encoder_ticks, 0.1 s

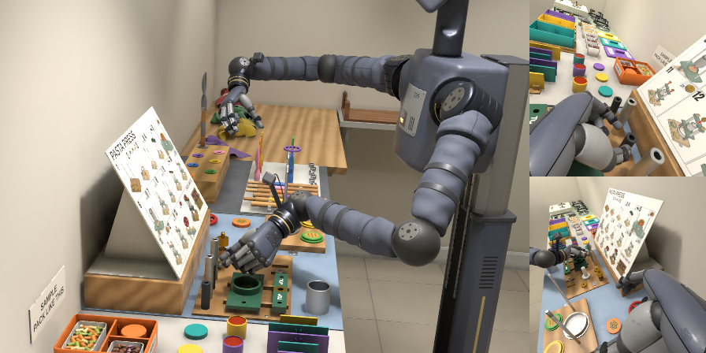R joints 75 67 -74 90 133 -66 -12, 502 -244 1058, -42 53 -74, 78 62 0, 89, tips 15 -5 124, 24 99 125, 6 99 125, -9 40 66, -21 39 59. L joints 33 36 -62 104 -17 -90 158, 593 238 876, 81 -11 -58, -14 -99 0, 14, tips 15 -26 125, 16 -67 125, 6 -43 74, -10 -40 66, -21 -39 60. Torso joints 721. Base. Camera 717 1595 1521, -14 -94 -31, -99 13 6
2896,2805,1202,3070,3557,1302,1915,89,15,-5,124,24,99,125,6,99,125,-9,40,66,-21,39,59,2422,2462,1347,3229,1855,1022,3847,14,15,-26,125,16,-67,125,6,-43,74,-10,-40,66,-21,-39,60,721,0,0,2048

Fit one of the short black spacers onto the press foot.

2895,2805,1202,3070,3560,1301,1914,89,15,-4,124,23,98,125,6,99,125,-9,41,66,-21,39,59,2405,2430,1381,3180,1832,1057,3828,14,15,-26,125,15,-67,125,6,-43,74,-10,-40,66,-21,-39,60,720,0,0,2048
